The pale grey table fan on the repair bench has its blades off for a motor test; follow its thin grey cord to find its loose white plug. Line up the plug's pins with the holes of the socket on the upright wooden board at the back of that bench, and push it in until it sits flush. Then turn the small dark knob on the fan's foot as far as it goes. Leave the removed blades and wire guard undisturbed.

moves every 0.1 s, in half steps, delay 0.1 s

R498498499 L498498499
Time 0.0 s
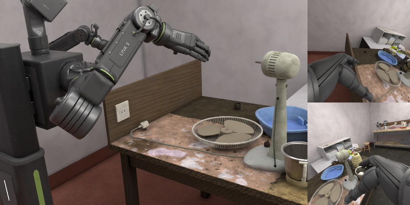C519 R524547496528565571593500463081t513490603i518589604m503590605r489590602l476588586e449566430 L453571639556560443440482422080t513510603i518411604m503411605r489410602l476412586e345573648

hold
Ri501500500r500491501l500498501
Rm501500500r500464495l502480506
Ri502500500m502500500r502446473l505455497
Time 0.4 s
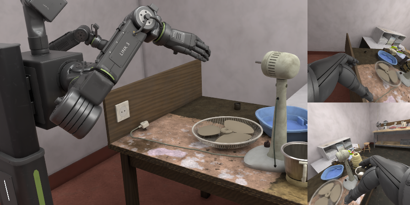C519 R524547496528565571593500463081t513490603i518589604m503590605r489588602l476587586e449566430 L453571639556560443440482422080t513510603i518411604m503411605r489410602l476412586e345573648

Rr502455456l506448474
Rl504466460
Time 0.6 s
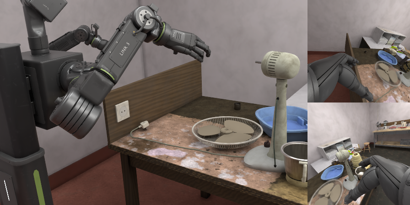C519 R524547496528565571593500463081t513490603i519589604m504590605r489555597l478567591e449566430 L453571639556560443440482422080t513510603i518411604m503411605r489410602l476412586e345573648

Rr501496480l502488467
Rl500499486
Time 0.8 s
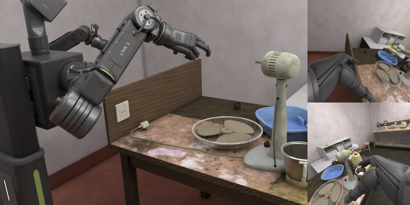C519 R524547496528565571593500463081t513490603i520589604m505590605r491533564l482532566e449566430 L453571639556560443440482422080t513510603i518411604m503411605r489410602l476412586e345573648

Ri500499500r500501495l500501495
R497504508500494500500t500506501i500492501m500494500
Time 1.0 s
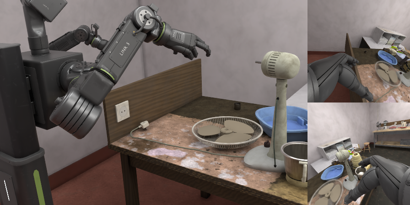C519 R524547496528565571593500463081t513489603i520589604m505590605r492533559l482532552e449566430 L453571639556560443440482422080t513510603i518411604m503411605r489410602l476412586e345573648

R497514524497486501500t500510501m500490500
R498524544493474503500t500508501i500493501m500495500
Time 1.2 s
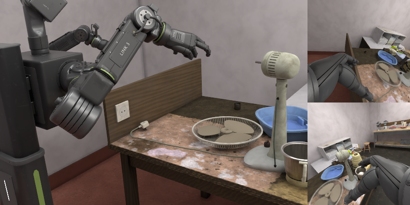C519 R524547497528565571593500464081t513490604i520586605m505589605r492534556l482533550e450566430 L453571639556560443440482422080t513510603i518411604m503411605r489410602l476412586e345573648

R499534561491464504500t500505500m500495500
R501540572490458505500t500507501i500496500m500497500
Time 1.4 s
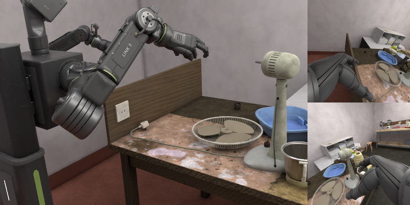C519 R524549500523566572595500470071t513498604i520581605m505582605r492534555l482533550e451567430 L453571639556560443440482422080t513510603i518411604m503411605r489410602l476412586e345573648

R498542577490456505500t500520501i500490501m500490500r500500498l500500498
R496544581491454504500t500504500i500499500m500498500r501500500l500499500
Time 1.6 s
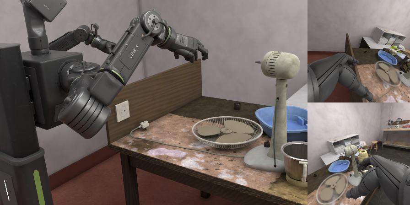C519 R524552506513568572598501481067t513500605i520579606m505580605r492534555l482533550e455567431 L453571639556560443440482422080t513510603i518411604m503411605r489410602l476412586e345573648

R492546583491454504500t500495499i500503500m500501500r500500501
R489548583490454501500i500505499r500500501l500500501
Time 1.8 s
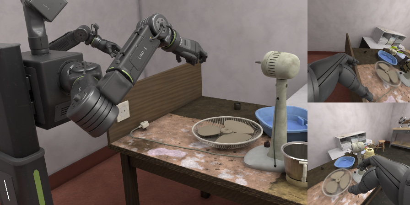C519 R523556513503571571600502494051t513511606i520574606m505575605r492534554l482533549e460566432 L453571640556560444440482422080t513510603i518411604m503411605r489410602l476412586e345573648

R488548585490454501500
R486550586490454501500
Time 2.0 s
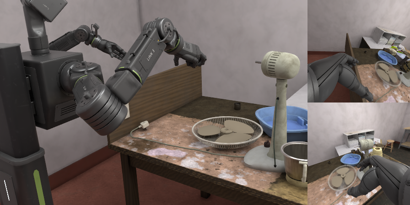C519 R523559518495572569600502504061t513504605i520578606m505578605r492534555l482532550e465566433 L453571640556560444440482422080t513510603i518411604m503411605r489410602l476412586e345573648

R484552585491454499500
R483554586491454499500
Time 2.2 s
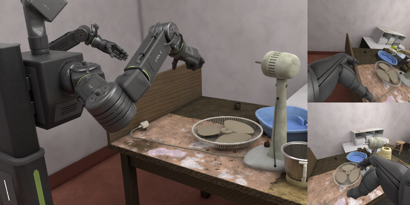C519 R521565527484575564598503521066t513500604i520579605m505579605r492534555l482533550e471565435 L453571639556560444440482422080t513510603i518411604m503411605r489410602l476412586e345573648

R480554587492454497500e574496540
R479556589492454497500e577496547
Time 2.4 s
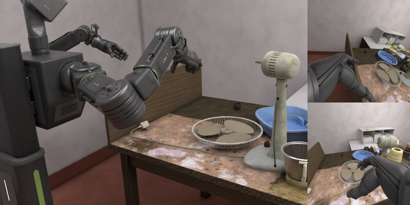C519 R520570534475577559594504534066t513500604i520579605m505579605r492534555l482533550e476565438 L453571639556560444440482422080t513510603i518411604m503411605r489410602l476412586e345573648

R478556590492454497500e580498553
R475558591492454497500
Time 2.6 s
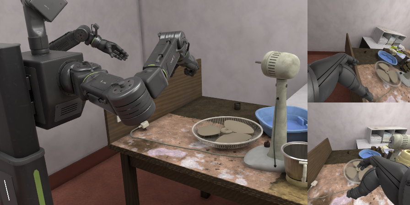C519 R518575542468578553588504547066t513500604i520579605m505579605r492534555l482533550e483564441 L453571639556560444440482422080t513510603i518411604m503411605r489410602l476412586e345573648

R474558593493454496500
R473560594493454496500
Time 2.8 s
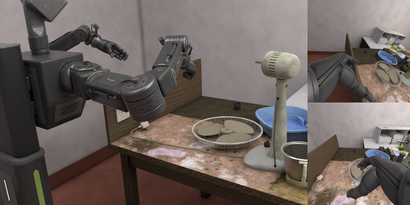C519 R516580549462580547581505558066t513500604i520579605m505579605r492534555l482533550e490564446 L453571639556560444440482422080t513510603i518411604m503411605r489410602l476412586e345573648

R470562595494454494500
R468564598494454494500l501500500
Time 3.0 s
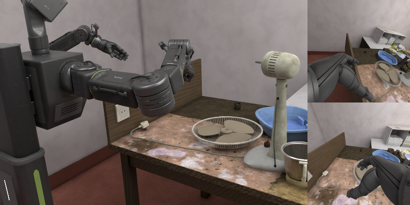C519 R514585557456581539572506569066t513500604i520579605m505579605r492534555l482533550e496564452 L453571639556560444440482422080t513510603i518411604m503411605r489410602l476412586e345573648

R465566599497454493500
R463568602495454492500
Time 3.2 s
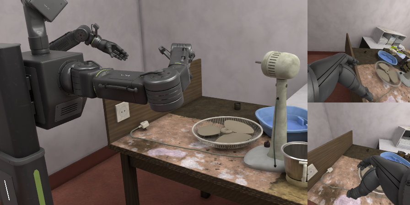C519 R511590565453582531562506578066t513500604i520579605m505579605r492534555l482533550e503564460 L453571639556560444440482422080t513510603i518411604m503411605r489410602l476412586e345573648

R462570604496454491500
R459572605496456491500
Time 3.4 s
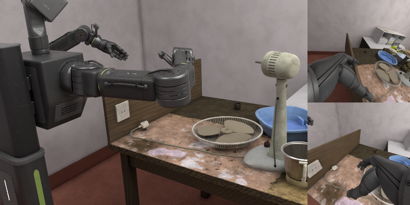C519 R508596573450584524551506586066t513500604i520579605m505579605r492534555l482533550e508565468 L453571639556560444440482422080t513510603i518411604m503411605r489410602l476412586e345573648

R458574606498456489500e544524628
R455574607499456487500e534526636
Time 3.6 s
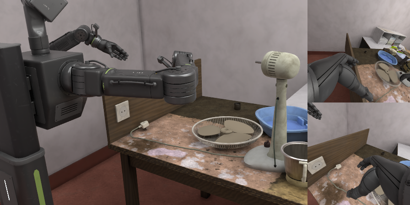C519 R505602582450585516539506592067t513500604i520579605m505579605r492534555l482533550e513567479 L453571640556560444440482422080t513510603i518411604m503411605r489410602l476412586e345573648

R454574606497458486500e524528634
R452574605498460485500e513532636
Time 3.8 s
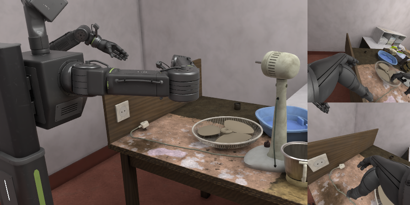C519 R502609591451587508527506596067t513500604i520579605m505579605r492534555l482533550e517569490 L453571640556560444440482422080t513510603i518411604m503411605r489410602l476412586e345573648

R450574604498460485500e502534639
R449574603499460483500e490538638
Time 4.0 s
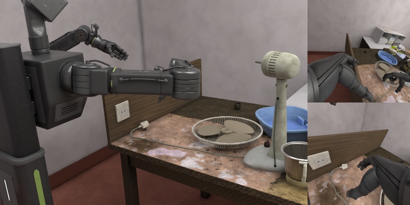C519 R498615600454589501515506599067t513500604i520579605m505579605r492534555l482533550e518572501 L453571640556560444440482422080t513510603i518411604m503411605r489410602l476412586e345573647

R449574603499462483500e479536636
R446574603500464481500e468536636
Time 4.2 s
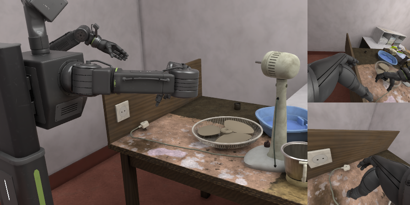C519 R494622608458591495503507600067t513500604i520579605m505579605r492534555l482533550e518575513 L453571640556560444440482422080t513510603i518411604m503411605r489410602l476412586e345573648

R444574602501464479500e456534636
R448568593501468479500
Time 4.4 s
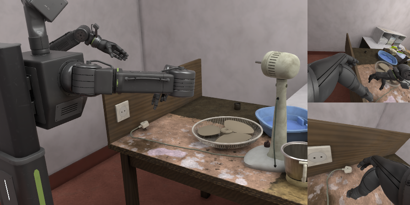C519 R490628617463592490492507599067t513500604i520579605m505579605r492534555l482533550e516578524 L453571640556560444440482422080t513510603i518411604m503411605r489410602l476412586e345573648

R455560578502474482500
R468540553501482487500
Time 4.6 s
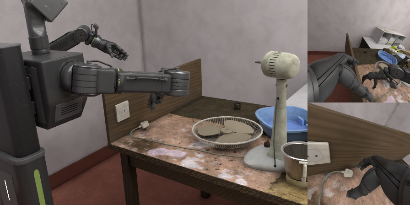C519 R485635625469594487482508598067t513500604i520579605m505579605r492534555l482533550e512581535 L453571640556560444440482422080t513510603i518411604m503411605r489410602l476412586e345573647

R483522527
hold
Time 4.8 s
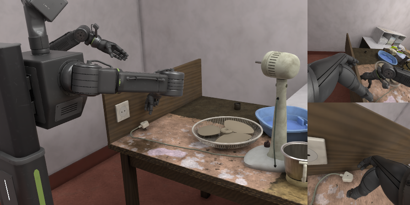C519 R482639631474595485476509597067t513500604i520579605m505579605r492534555l482533550e508583542 L453571640556560443440482422080t513510603i518411604m503411605r489410602l476412586e345573648

R499500502
hold
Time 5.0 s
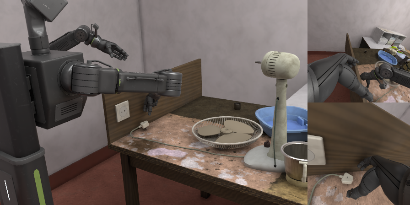C519 R482640632476596485475509596067t513500604i520579605m505579605r492534555l482533550e507583544 L453571640556560443440482422080t513510603i518411604m503411605r489410602l476412586e345573647

hold
R496510495503500502500t500504500i500496500m500497500
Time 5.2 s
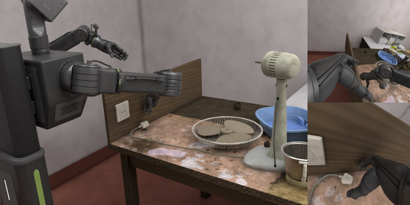C519 R482640632476596485475509596067t513500604i520579605m505579605r492534555l482533550e507583544 L453571640556560443440482422080t513510603i518411604m503411605r489410602l476412586e345573647

R493524493506498502500t500506500i500495500m500495500
R487538494508498503500t500506500i500495500
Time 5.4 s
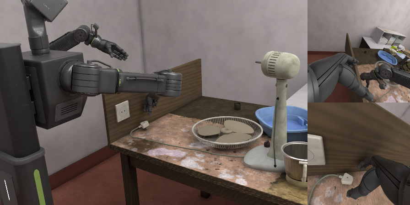C519 R481641632476596486475508596063t513501604i520577605m505578605r492534555l482533550e507584544 L453571640556560443440482422080t513510603i518411604m503411605r489410602l476412586e345573647

R484546499508496503500t500506500i500495500m500495500
R481552500508496503500t500505500i500495500m500495500
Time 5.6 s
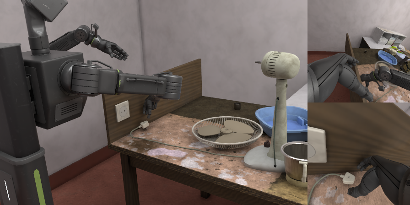C519 R480645632475596488474506596056t513505604i520574605m505575605r492534555l482533550e506586543 L453571640556560443440482422080t513510603i518411604m503411605r489410602l476412586e345573647

R480550501508498503500t500505500i500495500m500495500
R483544501506498502500t500505500i500495500m500495500
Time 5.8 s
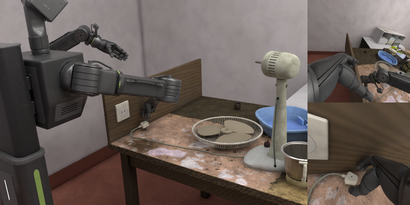C519 R479649632474596489472503596050t513508604i520571605m505572605r492534555l482533550e505589543 L453571640556560443440482422080t513510603i518411604m503411605r489410602l476412586e345573648

R487536499t500505500i500495500m500495500
R491526499i500495500m500495500
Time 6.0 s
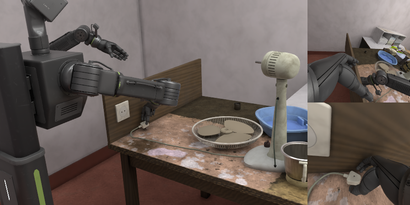C519 R477653633474596491472502596045t513511604i520568605m505569605r492534555l482533550e504592543 L453571640556560443440482422080t513510603i518411604m503411605r489410602l476412586e345573648

R493516500t500504500i500495500m500495500
Rt500504500i500495500m500495500
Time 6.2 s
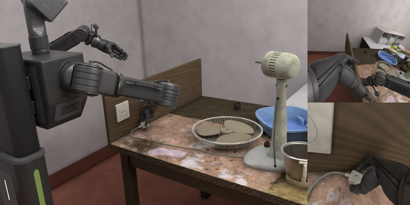C519 R477655633474596491472501596039t513513604i520564605m505566605r492534555l482533550e503593543 L453571640556560443440482422080t513510603i518411604m503411605r489410602l476412586e345573647

R497504501t500504500i500495500m500495500
Rt500504500i500495500m500495500
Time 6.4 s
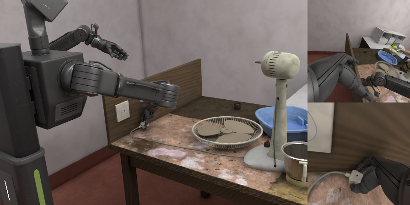C519 R476656633474596491472501596035t513515604i519562605m505563605r492534555l482533550e503594544 L453571640556560443440482422080t513510603i518411604m503411605r489410602l476412586e345573647

Rt500504500i500495500m500495500
Rt500499500i501500500m500495500
